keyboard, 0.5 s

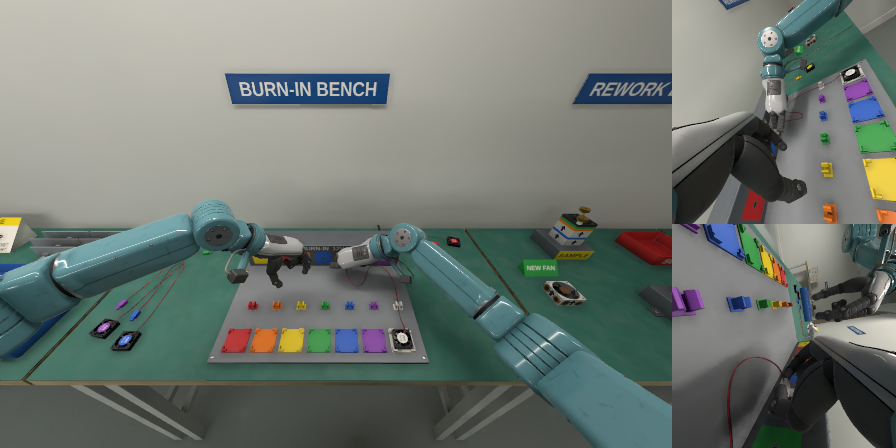R 22 490 452, -22 82 52, -97 -12 -23, 2, tips 18 34 106, 19 56 107, 6 45 63. L -104 419 353, 3 100 2, -82 3 -57, 34, tips 15 -13 124, 15 -80 126, 6 -44 74. Base. Head 0 37. Camera 516, 0 60 80, 100 0 0

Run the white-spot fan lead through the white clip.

R> r2 w7 x2 L> x1
